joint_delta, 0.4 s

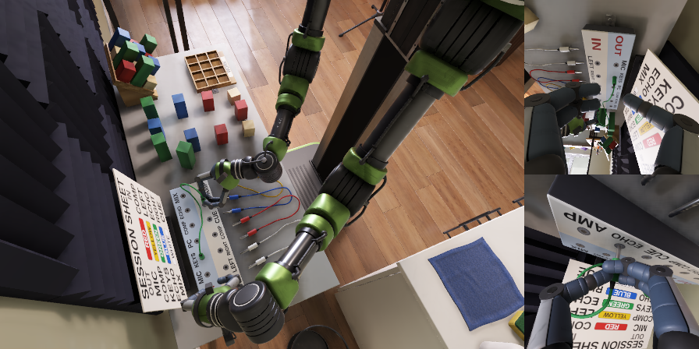R joints -51 19 64 -73 -75 -38, 590 136 861, 74 17 -65, -44 85 -28, 0, tips 0 -7 128, 12 -2 128, -12 14 133. L joints 29 31 78 36 -82 162, 637 407 978, -3 -39 -92, 100 -3 -2, 28, tips 0 23 130, 12 -22 131, -12 -22 131. Torso joints 673. Base. Camera 611 503 1747, -23 -39 -89, -92 38 7

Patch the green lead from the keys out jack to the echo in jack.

R501504477495506518500t500510493i500496497m500483491 L500501498500501500499t500500500i500500499m500501500 B500500500
